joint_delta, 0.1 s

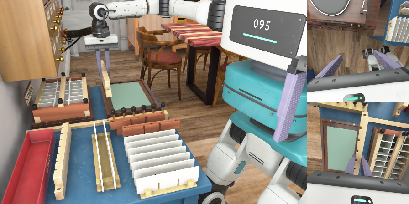R joints 93 88 -94 91 -90 89 -74, 383 -557 877, 1 0 -100, 97 -23 1, 20. L joints 108 69 -79 124 112 -109 60, 330 290 1029, 0 0 -100, 0 -100 0, 128. Torso joints 314. Base. Camera 676 406 1263, -43 -77 -47, -87 49 0

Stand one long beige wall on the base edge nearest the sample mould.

R458517477483498437466489 B500500500
